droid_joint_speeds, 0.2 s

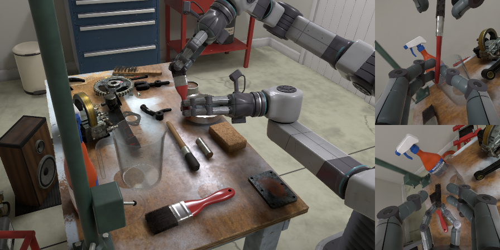R joints -23 102 78 102 -85 64 -34, 708 -357 273, 74 22 -63, -24 -80 -55, 30, tips 0 -25 145, 12 23 147, -12 23 147. L joints 112 -16 -99 78 -5 -81 153, 706 -299 192, 97 -23 0, -19 -79 -58, 4, tips 0 11 145, 12 -10 146, -12 -10 146. Torso joints 39. Camera 968 273 572, -34 -75 -56, -92 39 3

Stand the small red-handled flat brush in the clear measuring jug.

[0.00, 0.00, 0.00, 0.00, 0.00, 0.00, 0.00, 0.76, 0.000, 0.000, 0.000, 0.000, 0.000, 0.000, 0.000, 0.000, 0.000, 0.00, 0.01, 0.00, -0.01, 0.00, 0.01, 0.00, 1.00, 0.000, 0.000, 0.000, 0.000, 0.000, 0.000, 0.000, 0.000, 0.000, 0.000]
